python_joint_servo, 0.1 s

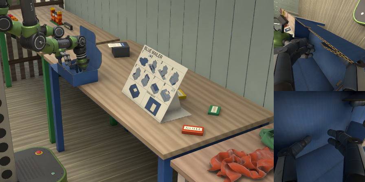R joints -25 -4 84 -12 -77 -63, 424 -20 32, 12 51 -85, -9 86 50, 37, tips 0 -27 145, 12 27 147, -12 28 147. L joints -2 -11 89 16 -85 -83, 361 65 62, 0 -83 -56, -18 55 -81, 55, tips 0 37 146, 12 -35 146, -12 -35 147. Torso joints 785. Base. Camera -486 -2206 995, 47 78 -42, 86 -51 0
right.servo_j([-0.442, -0.062, 1.468, -0.214, -1.347, -1.093])
right.gripper.move(0.037)
right.move_thumb(0.000, -0.027, 0.145)
right.move_index(0.012, 0.027, 0.147)
right.move_middle(-0.012, 0.028, 0.147)
left.servo_j([-0.036, -0.187, 1.551, 0.287, -1.480, -1.452])
left.gripper.move(0.055)
left.move_thumb(0.000, 0.037, 0.146)
left.move_index(0.012, -0.035, 0.146)
left.move_middle(-0.012, -0.035, 0.147)
torso.move(0.785)
base.move(0.000, 0.000, 0.000)

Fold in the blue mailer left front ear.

right.servo_j([-0.436, -0.059, 1.439, -0.205, -1.320, -1.097])
right.gripper.move(0.060)
right.move_thumb(0.000, -0.049, 0.147)
right.move_index(0.012, 0.028, 0.147)
left.servo_j([-0.050, -0.203, 1.566, 0.295, -1.475, -1.439])
left.move_middle(-0.012, -0.036, 0.147)
